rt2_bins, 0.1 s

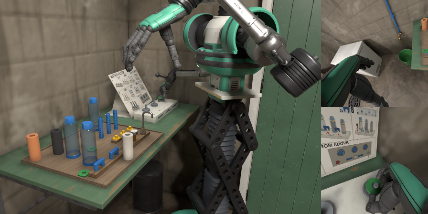R 88 -668 62, 19 5 -98, 1 -100 -5, 24, tips 16 20 106, 16 74 107, 6 44 67, -10 42 59, -22 41 54. L 418 426 462, 0 0 -100, -100 0 0, 96, tips 15 12 123, 21 -106 124, 4 -106 125, -13 -107 122, -28 -104 102. Base. Camera 558 997 542, -26 -92 -30, -96 27 1

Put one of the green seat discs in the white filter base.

0 128 128 125 128 128 128 232 128 128 128 128 128 128 128 128 128 128 128 128 128 128 128 128 128 128 128 128 128 0 128 128 128 128 128 128 128 128 128 128 128 128 128 128 128 128 128 128
